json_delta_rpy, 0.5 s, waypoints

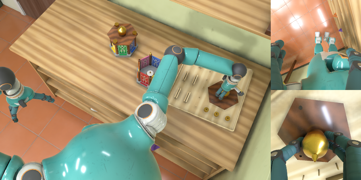R 93 -712 30, 0 -1 -100, -15 99 -1, 39, tips 0 -31 145, 12 25 147, -12 26 147. L 300 146 376, 0 0 -100, 0 -100 0, 126, tips 0 75 145, 12 -74 147, -12 -74 147. Base. Camera -225 -51 1257, 41 -19 -89, -47 -88 -3

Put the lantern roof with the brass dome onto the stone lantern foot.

{"right": {"position": {"x": 6.1, "y": 5.8, "z": 23.4}, "grip": 0.16, "thumb": {"thumb_x": 0.0, "thumb_y": 24.6, "thumb_z": -7.6}, "index": {"index_x": 0.0, "index_y": -17.8, "index_z": -5.6}, "middle": {"middle_x": 0.0, "middle_y": -17.9, "middle_z": -5.2}}, "left": {"position": {"x": 0.1, "y": 0.2, "z": 0.2}}, "base": {"forward": -0.1, "left": 0.0, "turn_left": 0.0}}
